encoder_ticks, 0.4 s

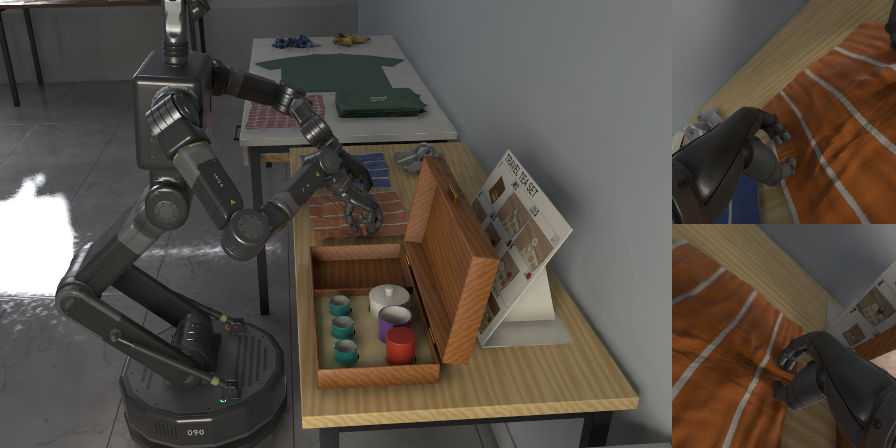R joints 39 38 -47 114 23 -84 53, 488 -169 14, 0 0 -100, 100 -2 0, 24, tips 16 31 122, 23 69 124, 6 70 124, -10 40 64, -21 39 58. L joints 69 28 -85 108 30 -82 80, 484 50 14, 0 0 -100, -100 2 0, 25, tips 16 -30 122, 23 -70 125, 6 -70 124, -10 -40 64, -21 -40 57. Torso joints 250. Base. Camera 316 -1826 870, 5 89 -45, 100 -7 -1
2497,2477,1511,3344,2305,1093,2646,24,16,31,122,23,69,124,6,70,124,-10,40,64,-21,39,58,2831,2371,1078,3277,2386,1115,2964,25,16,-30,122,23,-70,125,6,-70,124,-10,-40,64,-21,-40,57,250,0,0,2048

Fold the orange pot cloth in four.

2497,2476,1510,3343,2304,1094,2646,12,16,37,121,23,64,123,6,64,123,-10,40,60,-20,39,55,2830,2370,1077,3276,2384,1116,2964,37,15,-21,124,24,-74,125,6,-73,126,-10,-40,66,-21,-40,59,250,0,0,2048
